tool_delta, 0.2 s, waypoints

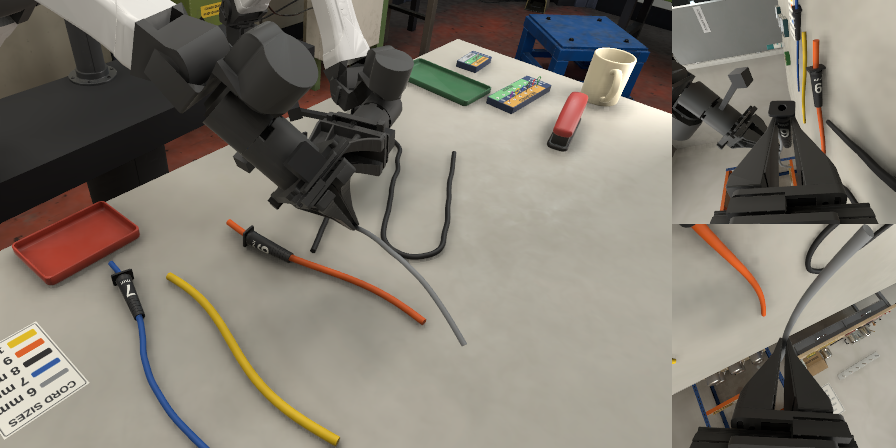R 39 397 478, 77 62 -18, 57 -53 62, 4. L -20 421 625, -44 9 -89, 9 99 6, 14. Camera 497, 4 64 76, 100 -6 0

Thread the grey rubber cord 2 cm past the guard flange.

R495508512492492509496 L500500500500500500490
